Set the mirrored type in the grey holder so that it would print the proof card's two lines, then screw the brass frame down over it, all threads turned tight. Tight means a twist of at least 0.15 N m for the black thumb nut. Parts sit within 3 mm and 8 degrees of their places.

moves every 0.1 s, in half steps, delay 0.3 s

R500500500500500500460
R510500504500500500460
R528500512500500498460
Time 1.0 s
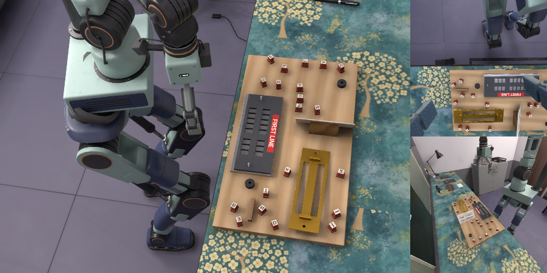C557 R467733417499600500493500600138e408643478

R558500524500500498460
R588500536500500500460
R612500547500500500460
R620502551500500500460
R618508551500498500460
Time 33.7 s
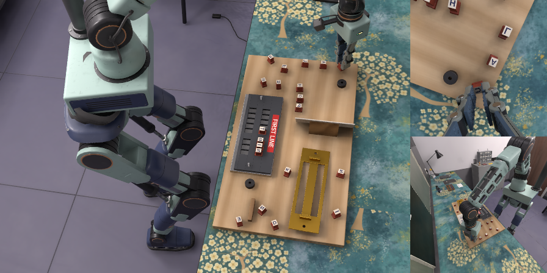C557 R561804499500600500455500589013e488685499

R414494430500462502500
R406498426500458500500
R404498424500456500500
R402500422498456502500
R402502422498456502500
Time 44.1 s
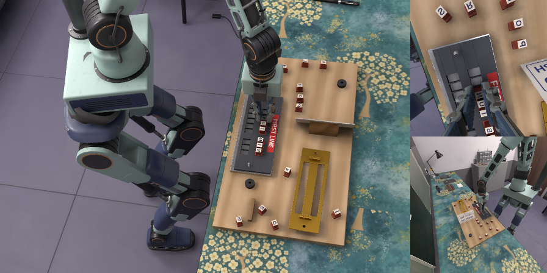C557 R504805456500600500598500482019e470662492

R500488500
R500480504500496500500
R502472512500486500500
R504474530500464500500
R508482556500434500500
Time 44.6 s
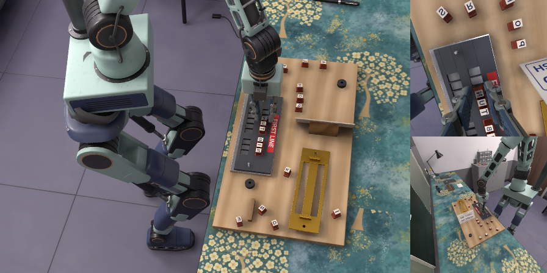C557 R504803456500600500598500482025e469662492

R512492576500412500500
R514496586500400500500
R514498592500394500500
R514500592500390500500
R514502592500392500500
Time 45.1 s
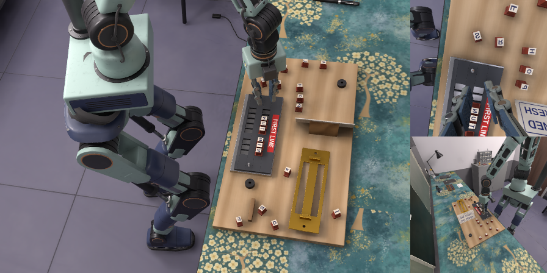C557 R506798469500600500594500535025e462657494

R514500590500394500500e496502518
R514502590500394500500
R514506592502392500500
R512514582502402500500
R510520568502420498500
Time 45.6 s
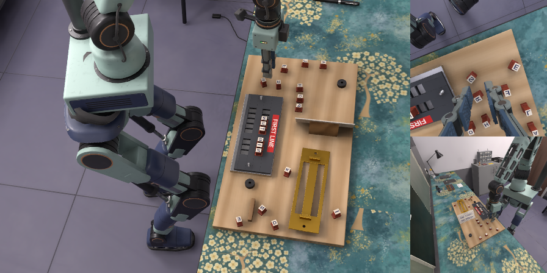C557 R510798494500600499519501598025e459656498

R508520546502446498500
R502516524500472500500
R502508508500492500500
hold
R500500498502500500500
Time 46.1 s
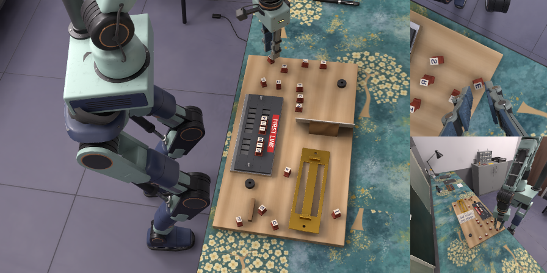C557 R512803511500600500449500586025e463660501

hold
hold
R500502498500498500500
R500504494
R498510494500498500500
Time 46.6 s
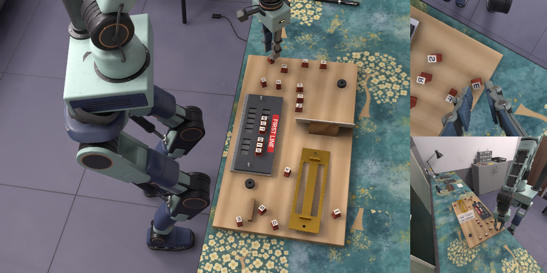C557 R512803512500600500447500585025e464660501

R498516498
R500520500
R502518500
R500510500
R500502500500500500485
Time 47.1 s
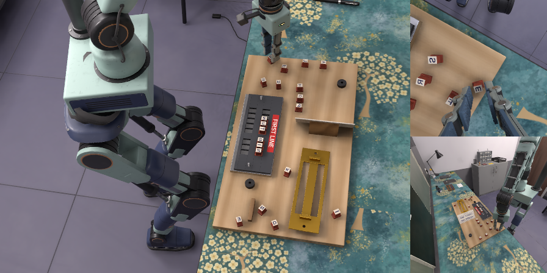C557 R512806511500600500446500584025e466661501

R500500500
hold
hold
R500498500
R500486500500500500496
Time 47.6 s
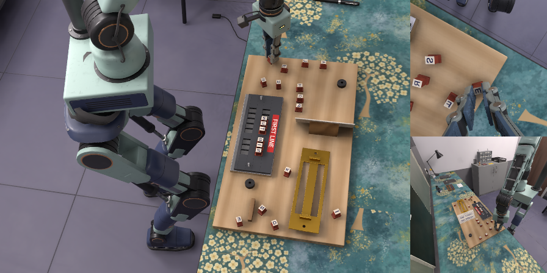C557 R512808511500600500446500584014e467663501

R500470498500500500505
R498452490500496500500
R496442476500488500500
R492446446500476500500
R488458416498462500500
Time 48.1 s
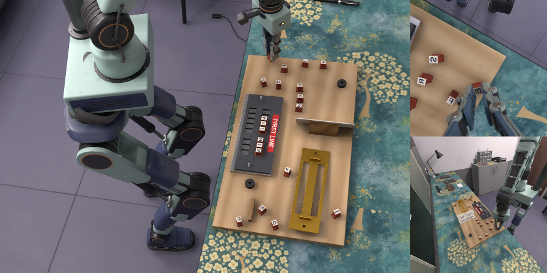C557 R512803511500600500445500584013e465661501

R486476398498454500500
R485492388498450500500
R485500386500448500500
R485502386500446500500
R484506392498450500500
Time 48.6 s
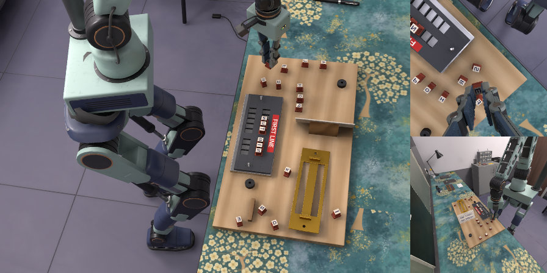C557 R509792491501600500423500563013e456653489

R486514404498456500500
R490528432498468500500
R496538462498482500500
R498534486
R500522496498498500500
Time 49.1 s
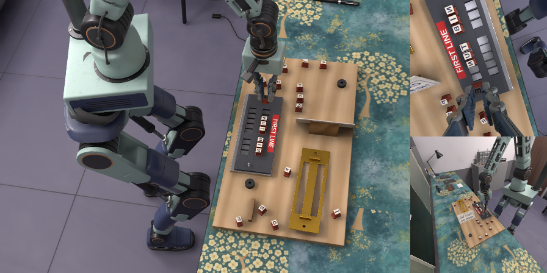C557 R506795464500600501403500524013e455653473

R500510500
hold
hold
hold
R500504500
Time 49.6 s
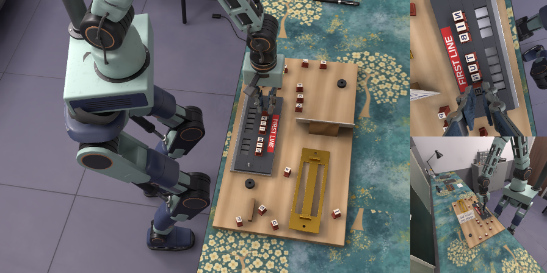C557 R505801461500600500402500519013e460656469

R500508498
R500512498
R500512500
R500512500
R500512500
R500508500
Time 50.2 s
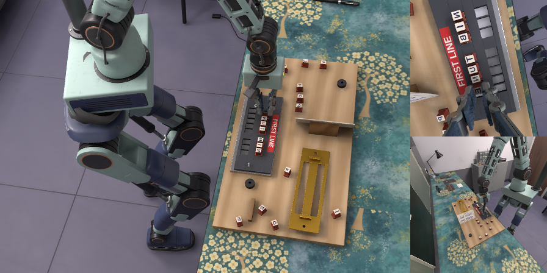C557 R505803460500600500402500519013e461657469

hold
hold
hold
R500500500500500500511
hold
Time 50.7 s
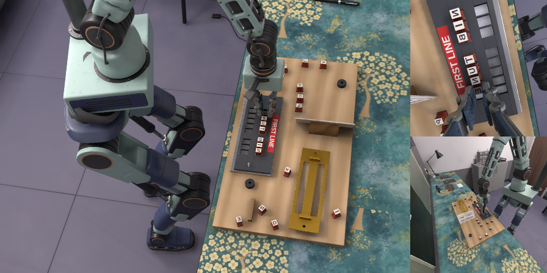C557 R505805460500600500402500519013e463658468

hold
hold
R500498500
R500492500
R500486498e490492508
R500478488500504500500e486490506
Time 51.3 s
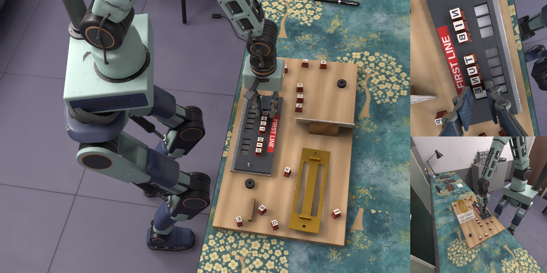C557 R505805460500600500402500519025e463658468

R500472474500510500500
R502478440500522500500
R502488406500536500500
R505496384500544500500
R505498374500548500500
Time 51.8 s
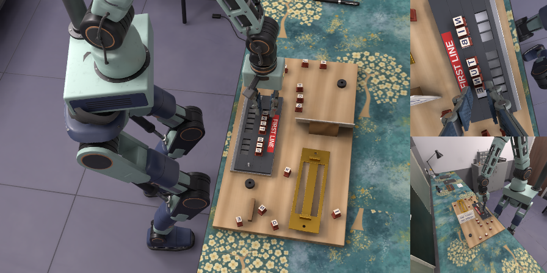C557 R505800458500600500403500522025e460655469

R505500372500548500500
R503500368500550500500
R503500370500550500500
R505500372500550500500
R505504370498550500500
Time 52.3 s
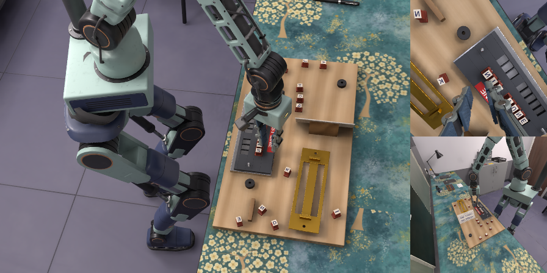C557 R506798428500600500419500558025e461659457

R505510374498548500500e526548452
R502516394498540500500e526548456
R502520418498532498500e518542462
R502518452498518498500
R502512480498508500500
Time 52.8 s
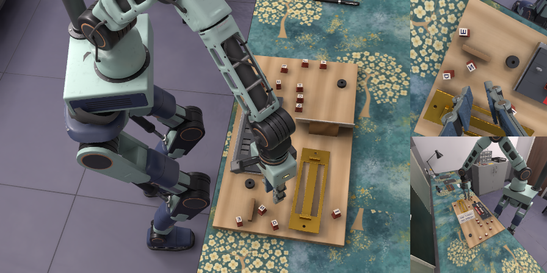C557 R508799393499600501454499589025e467670442

R502504496498502500500
R500502500
hold
hold
R500508500500498500500
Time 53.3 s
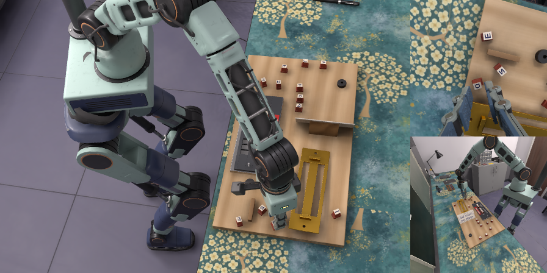C557 R508803381500600500469500595025e470677436

R498516500
R498520500
R500520502
R500514500
R500506500500500500485
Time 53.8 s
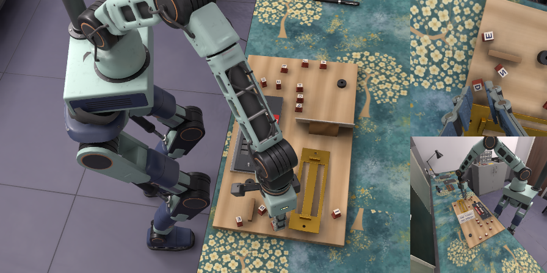C557 R508805381500600500468500595025e470678436

hold
hold
hold
hold
hold
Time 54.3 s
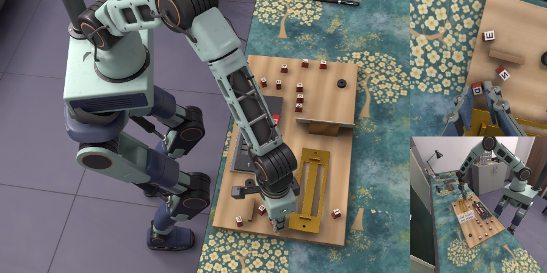C557 R508808381500600500468500595017e471679435

R500496500500500500496
R500486500500500500505
R500470502500498500500
R500452512500496500500
R500440526500490500500
R500436560500478500500
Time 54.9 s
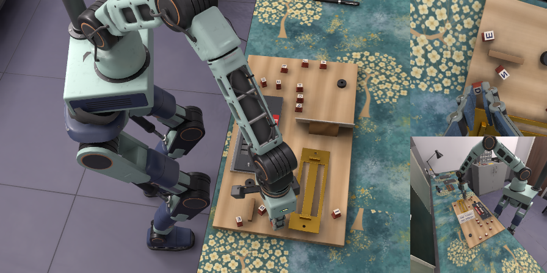C557 R508807381500600500468500595013e470678435

R498438592500466500500
R497452616500460502500
R497472624502456502500
R499488626502454502500
R497496626500454502500
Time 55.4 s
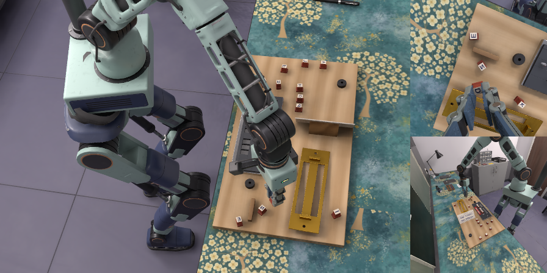C557 R508791394501600499453501588013e463665446

R497500628500454500500
R497502630502454500500
R497504626502454502500
R499510626502454502500
R499524618502458500500
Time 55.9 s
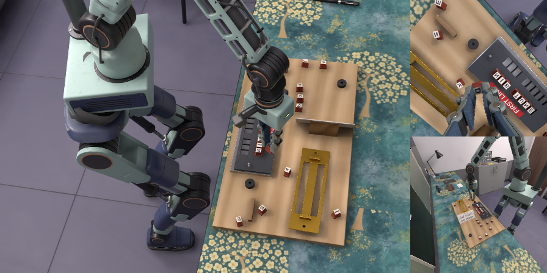C557 R507787427500600499421501561013e455654461

R498538606502464500500
R498548574502474500500
R500550540502486500500
R500538514502494500500
R500524504
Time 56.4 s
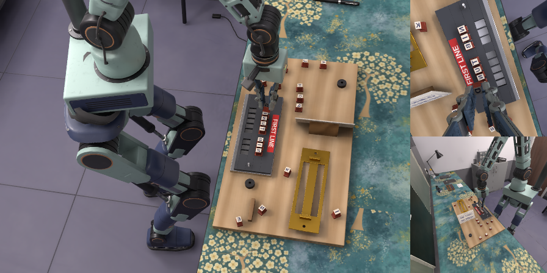C557 R506792459500600500403500525013e454652471

R502510500
hold
hold
hold
R498504498
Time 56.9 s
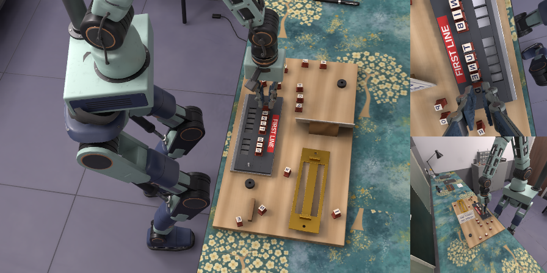C557 R506801465500600500402500518013e461656471

R498508496
R498510498
R500510500
R500512500
R500512500
hold
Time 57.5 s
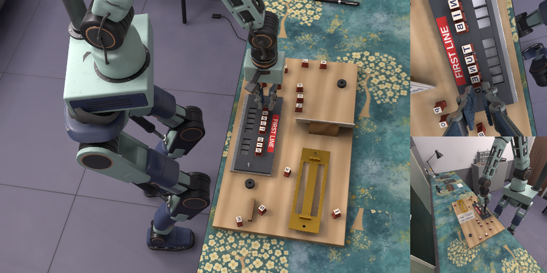C557 R506802464500600500402500518013e462657470

hold
hold
R500500500500500500511
hold
hold
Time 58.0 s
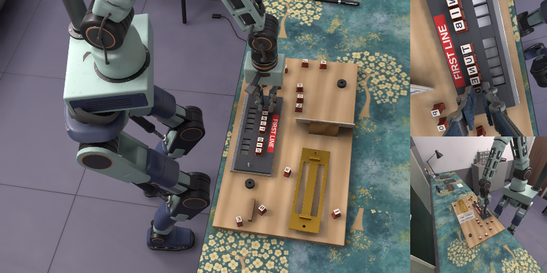C557 R506804464500600500402500518013e463658470

hold
R500496500
R500488500
R502476494500506500500
R506466486500514500500e480486512
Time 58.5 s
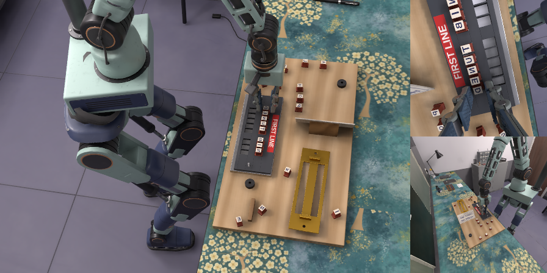C557 R506804464500600500402500518025e463658470

R518464464500534500500e486490506
R532470436500560500500
R544480410500584500500
R550492396500596500500
R553498390500602500500
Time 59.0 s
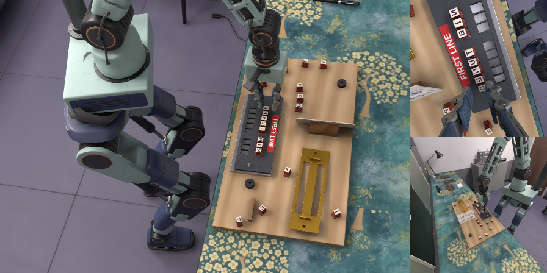C557 R508798461500600500405500531025e459655471

R550500392500600500500
R550500394500600500500
R552502392500602500500
R552502394500600500500
R552502392500600498500
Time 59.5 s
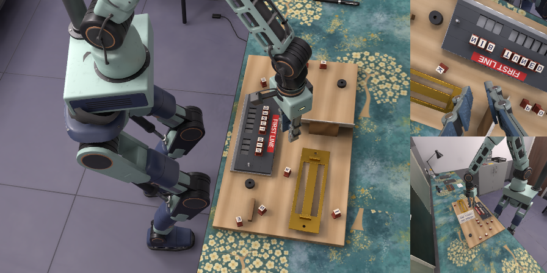C557 R521795434500600500462500593025e469662466

R552508392498600498500
R552516394498600500500
R548526402500594500500
R540530420500576498500
R528526446498552498500
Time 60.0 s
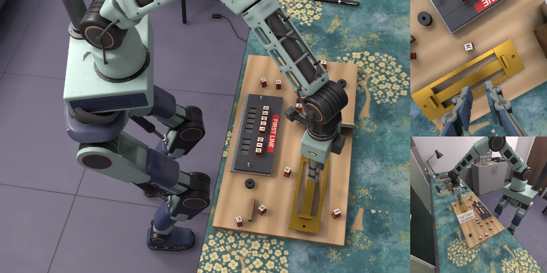C557 R535796405499600501554500584025e483679457

R516520472498528498500
R506510490
R500502496498502498500e504502508
R500500500e504500510
hold
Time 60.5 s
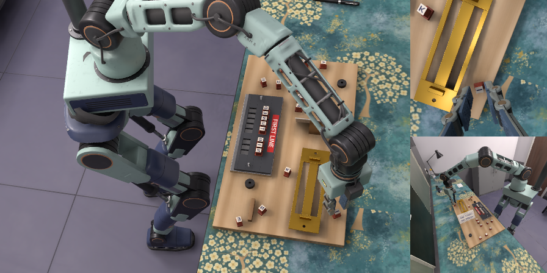C557 R544803387499600501592501539025e491699446

hold
R500508500
R502516500
R502522500
R502522500
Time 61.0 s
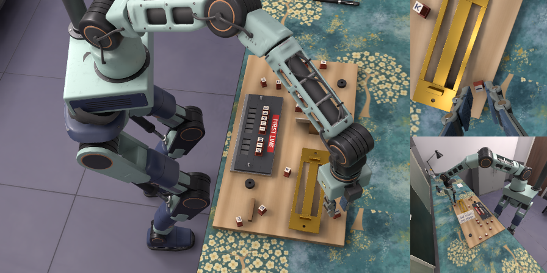C557 R544803386500600500593500538025e491699447

hold
R500504500500500500485
hold
hold
hold
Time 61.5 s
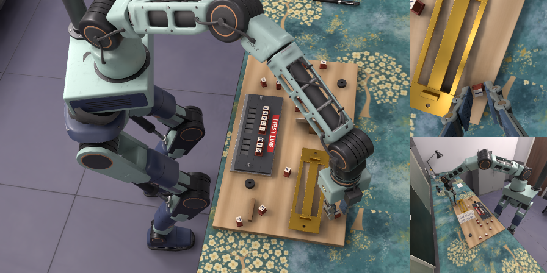C557 R545808386500600500593500538025e492702447

hold
hold
R500496500500500500496
R500484500500500500505
R498468502
R490448508500502500500
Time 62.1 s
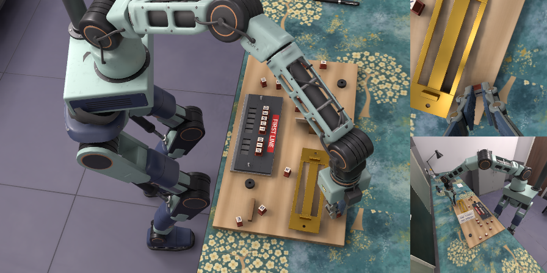C557 R545808386500600500593500538013e492702447

R478434518500506500500
R454428540500514500500
R428434560500522500500
R412456576500526502500
R402478582502530502500
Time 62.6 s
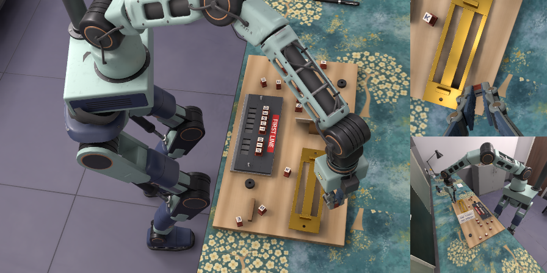C557 R541795389500600500594500535013e489694450

R400494584502532504500
R400500584502532502500
R400504584502530502500e448446558
R402506580502530502500
R408520576502528504500
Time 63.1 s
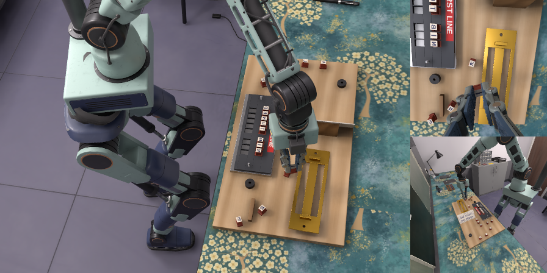C557 R516787410501600499600499509013e476669468

R416536570500526504500
R444548548500518502500
R470552526502510502500
R486544510502504502500
R496528502
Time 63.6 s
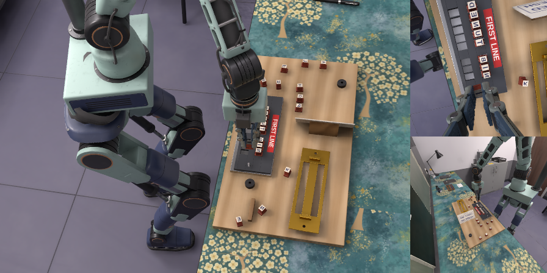C557 R492793430500600499599500484013e463657480

R500512500
R500504500
hold
hold
R502506500
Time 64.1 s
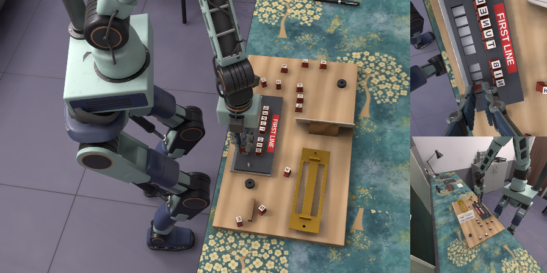C557 R489801432500600500598500481013e467659478

R502512500
R500516498
R500516498
R500516500
R500518500
hold
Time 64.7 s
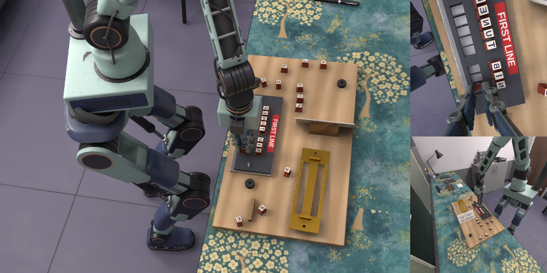C557 R489803432499600500598501481013e468661477

R500506498
hold
hold
R500500498
R500496496
hold
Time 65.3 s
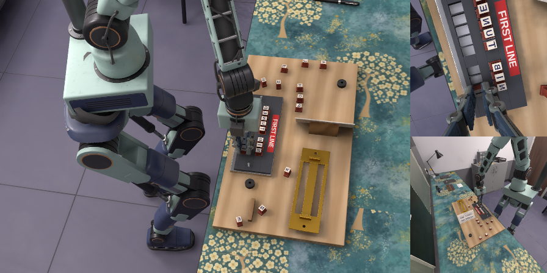C557 R490805432500600500598500481013e469661475

R500502496
R500508496
R500510496
R500510496
hold
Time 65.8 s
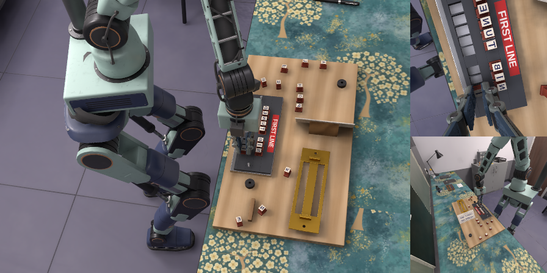C557 R490805432500600501598500481013e469661475

hold
R500502496
R498496496
hold
R500502494
R500508496
R500510496498500500500
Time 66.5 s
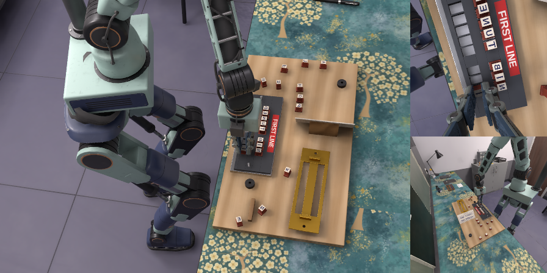C557 R490805432500600501598500481013e469661475

R500510496
hold
hold
R498502494
R498496494
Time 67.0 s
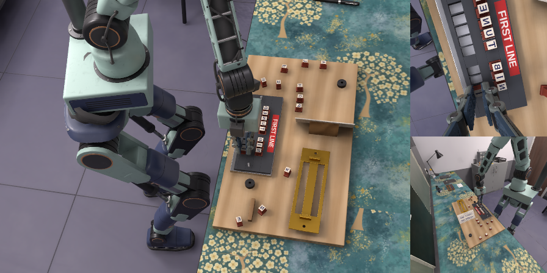C557 R489805432500600500598500481013e469661475

hold
R500502494
R500508494
R500510494
R498510494
hold
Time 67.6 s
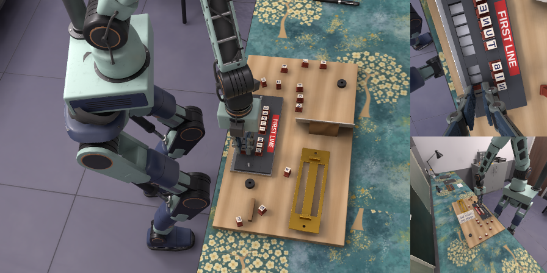C557 R489805432500600501598500481013e469661475

hold
R500502494
R500496496
hold
R500502496
R500508496
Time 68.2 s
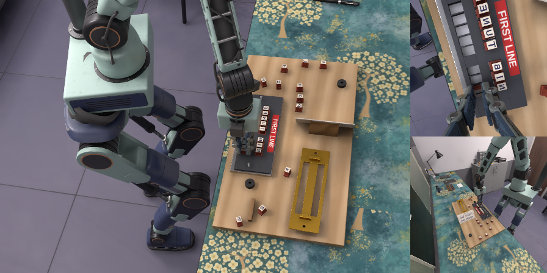C557 R490805432500600501598500481013e469661475

R500510496
R500510496
hold
hold
R500502496
R500496496
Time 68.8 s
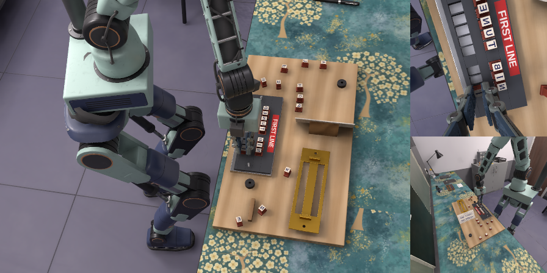C557 R489805432500600500598500481013e469661475

hold
R500502494
R500508494
R500510496
R500510496
hold
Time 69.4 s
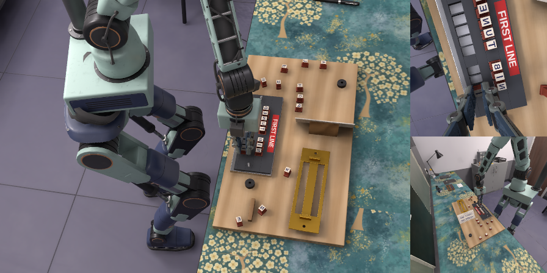C557 R489805432500600501598500481013e469661475

hold
R500502496
R498496496
hold
R498502496
R498508496
